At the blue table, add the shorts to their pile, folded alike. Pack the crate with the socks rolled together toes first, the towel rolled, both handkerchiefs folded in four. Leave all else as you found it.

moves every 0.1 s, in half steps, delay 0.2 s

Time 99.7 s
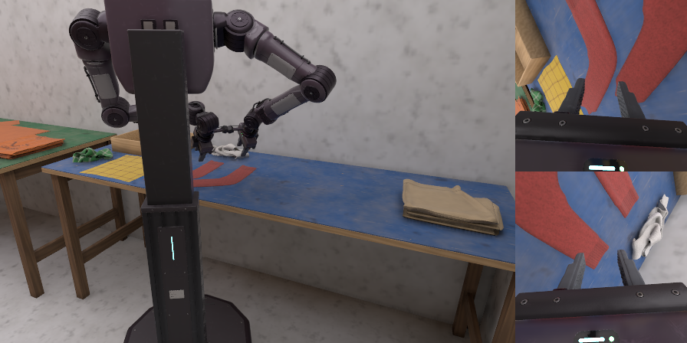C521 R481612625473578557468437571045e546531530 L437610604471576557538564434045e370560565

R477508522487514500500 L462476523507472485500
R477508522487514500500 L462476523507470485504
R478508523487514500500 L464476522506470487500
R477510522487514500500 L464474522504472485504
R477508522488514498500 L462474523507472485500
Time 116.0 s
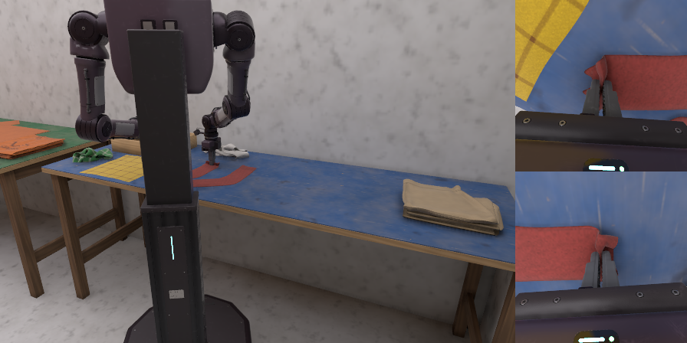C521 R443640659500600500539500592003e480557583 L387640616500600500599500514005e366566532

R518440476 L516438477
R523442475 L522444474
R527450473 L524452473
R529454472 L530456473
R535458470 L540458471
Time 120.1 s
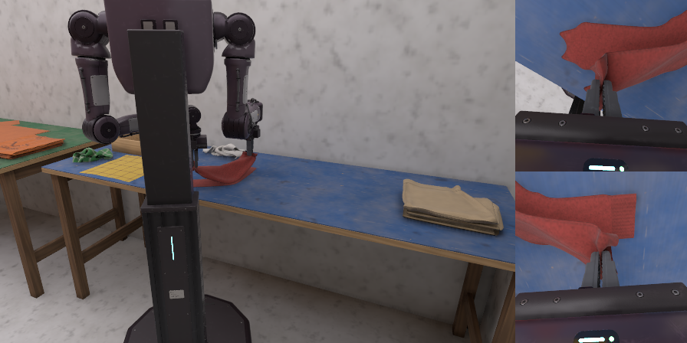C521 R490623635500600500539500592003e484566547 L434622592500600500599500514005e372566530

R488532511 L487532513
R490530512 L488532511
R490530510 L490530510
R491530508 L494528508
R494526508 L494528508
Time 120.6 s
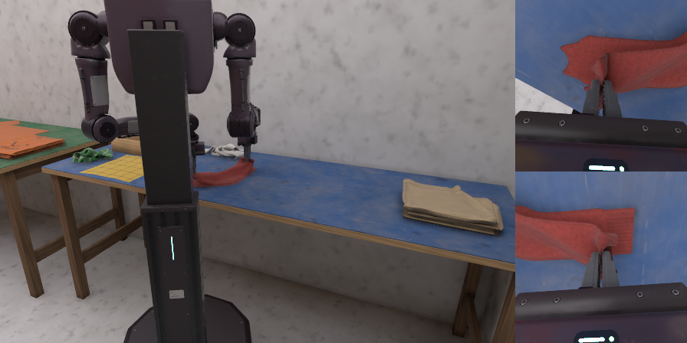C521 R487631639500600500539500592003e487566551 L431631596500600500599500514005e369566534

R494526508 L492526506
R495526503 L493526505
R496522502 L495524503
R496518502 L496518502
R496512502 L499514502
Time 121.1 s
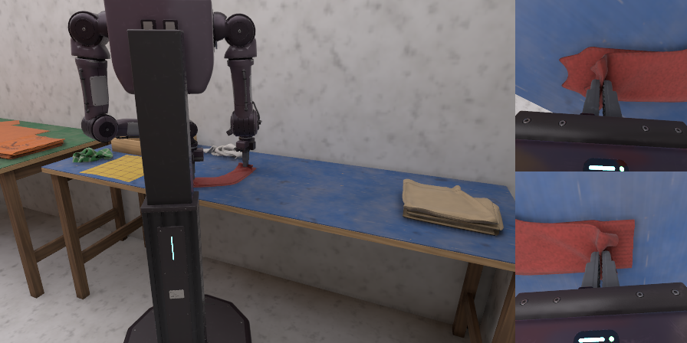C521 R485638641500600500539500592003e489566554 L429638599500600500599500514005e368566537

R499506502
hold
hold
hold
R500502500500500500510 L495502496500500500505
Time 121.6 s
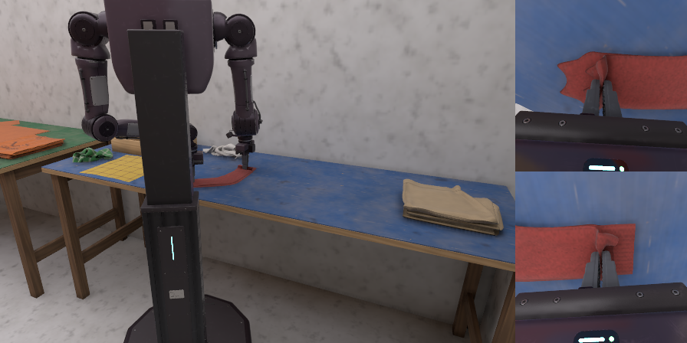C521 R485640642500600500539500592003e490566555 L429640599500600500599500514005e368566538

R502502504500500500516 L493502496500500500515
R502502507 L491504498
R502502507500500500526 L491504498500500500524e492498504
R503502505 L493504496
R503502505501500498512 L491502498500500500510
R503502505 L491502498
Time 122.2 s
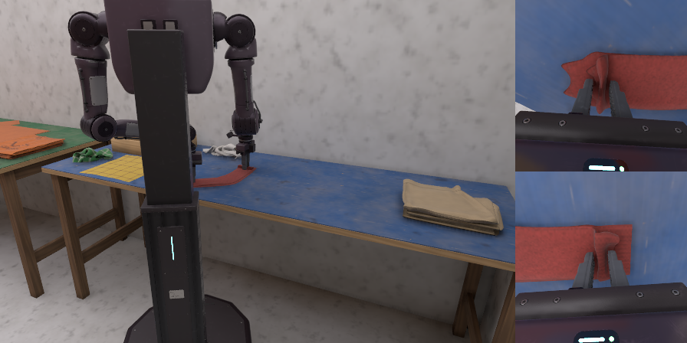C521 R486641644499600500539501592029e490565557 L427641599500600500599500514029e366566538

R503502505500500500508 L493502496500500500507
R503498505 L493500496
R502492504 L493494496
R502478504 L493480496
R500466503 L494466498
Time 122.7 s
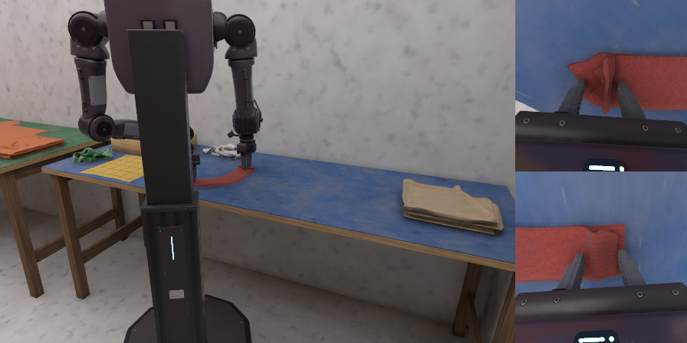C521 R487641646500600500539500592046e490565559 L425640599500600500599500514046e365566537

R502462501 L497460497
R500464500 L497464497
R500478500 L498480499
hold
hold
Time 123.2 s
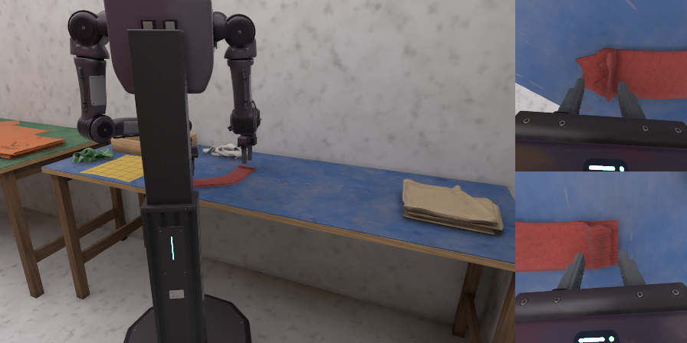C521 R487631647500600500539500592046e488565558 L424631598500600500599500514046e368566532

hold
R494494485500506500500 L483492504
R486486470500512500506 L464480512
R474480456500518500500 L445470517
R465476445500524500510 L431464524
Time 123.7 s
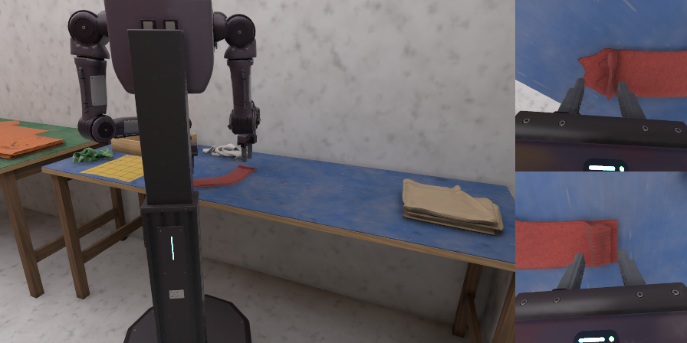C521 R486630645500600500542500591046e487566555 L421630600500600500599500514046e369566530

R462476443500526500500 L427464525
R461480444500526500504 L430468525502502501500
R459488446500526500500 L434474523
R455494445500526500500 L440480523
R448498444500528500500 L447484521
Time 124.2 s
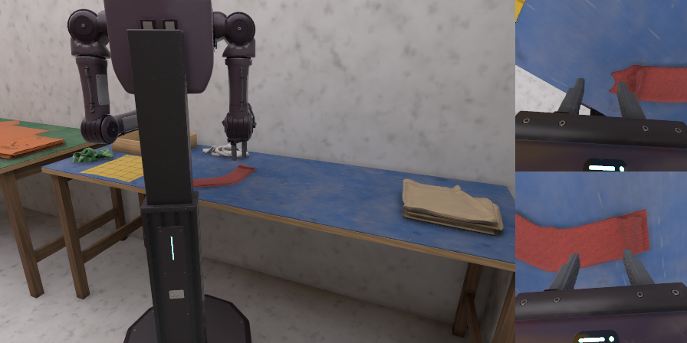C521 R476624631500600500562500579060e485566540 L403620606500600500599500513046e376565524

R439502445500528497500 L449486520
R428504446500528497500 L452490520
R420504447501528498500 L455492517
R410506446500530500500 L458492517e519500521
R407508446500530500500 L459492515
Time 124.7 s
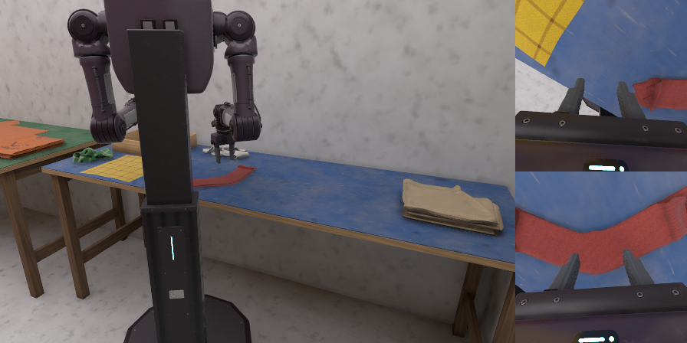C521 R459623616502600501580498559060e494564532 L388616612500600500599500513046e381565527

R409508451501528498500 L460492517
R412508456501528498500 L462494515
R420510462500528500500 L462496515
R430512468500528500500 L463498514
R448512475500528500500 L466498513
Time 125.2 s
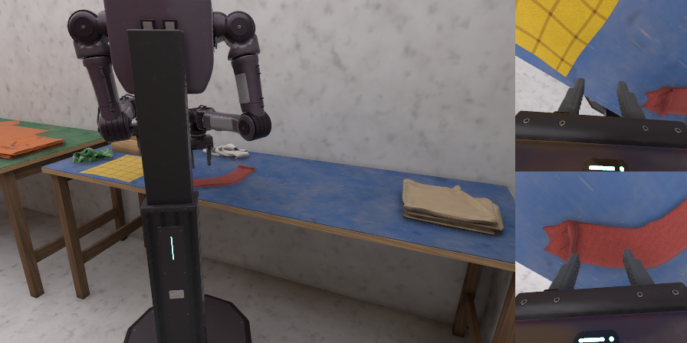C521 R435625603504600501594496535060e497565540 L377614617500600500599500513046e384565533

R464512484503526500500 L467498512
R482520490502518501500 L469498513
R493530496500508500500 L471500513
R498530496 L477502509
R498524499 L483502504
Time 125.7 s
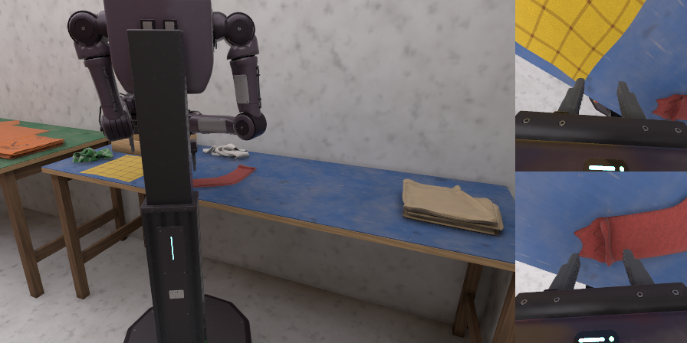C521 R424630598504600501599496513060e493566544 L368613621500600500599500513046e383566538

R501514498 L492502501
hold
R501502498 L501500498
hold
hold
